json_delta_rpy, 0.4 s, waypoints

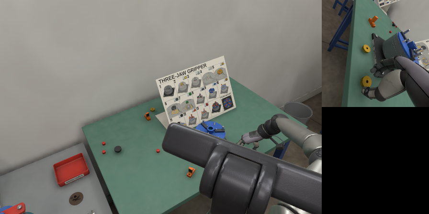R 488 -388 883, 0 0 -100, 40 91 0, 34, tips 12 16 104, 20 63 105, 6 63 105, -8 34 55. Base. Camera -77 108 1721, 75 -16 -64, -25 -97 -5

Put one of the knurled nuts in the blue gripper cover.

{"arm": {"position": {"x": 0.1, "y": 0.6, "z": -17.0}, "rotation": {"roll": 0.3, "pitch": 0.2, "yaw": 0.0}, "thumb": {"thumb_x": 0.2, "thumb_y": 0.0, "thumb_z": 0.0}, "index": {"index_x": 0.0, "index_y": 0.1, "index_z": 0.0}, "middle": {"middle_x": 0.0, "middle_y": -0.2, "middle_z": 0.3}, "ring": {"ring_x": 0.8, "ring_y": 0.0, "ring_z": 0.1}}, "base": {"forward": -0.1, "left": 0.2, "turn_left": 0.0}}
